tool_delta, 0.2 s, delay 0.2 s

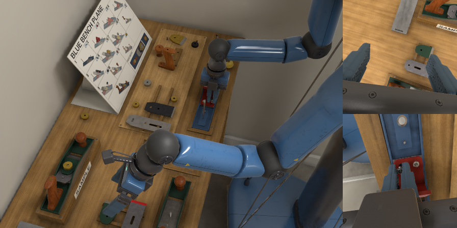R 147 1221 998, -4 99 -12, -96 0 27, 10. L -146 979 486, -56 82 -11, 10 20 97, 94. Base. Camera 1269, 0 80 60, 100 0 0

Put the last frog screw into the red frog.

R499500508500500500498 L500500500 B500500500
